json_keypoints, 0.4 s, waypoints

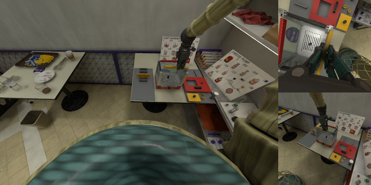R 727 -319 285, 0 -14 -99, -100 0 0, 10. Base. Camera 123 0 767, 58 1 -81, 1 -100 0
{"arm": {"points": [727.4, -301.8, 404.2, 742.1, -319.0, 285.4, 711.7, -319.0, 285.5]}, "base": [0.0, 0.0, 0.000]}

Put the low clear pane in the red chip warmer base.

{"arm": {"points": [727.8, -300.1, 396.8, 737.4, -321.5, 278.7, 717.4, -321.4, 278.7]}, "base": [0.0, 0.0, 0.001]}
